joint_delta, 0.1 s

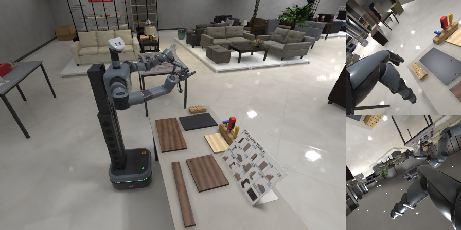R joints 42 95 -41 122 32 13 -51, 618 -176 1330, 92 29 27, -19 92 -34, 96, tips 17 -13 122, 29 106 123, 6 107 125, -18 107 121. L joints 44 61 -22 124 55 -97 52, 568 212 1176, 0 0 -100, -100 0 0, 96, tips 17 13 122, 29 -106 123, 6 -107 125, -18 -107 121. Torso joints 711. Base. Camera 373 -1420 1799, 7 83 -56, 100 -9 -1

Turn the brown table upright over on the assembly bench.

R478519511520624419649500t500500500i500500500m500500500r500500500
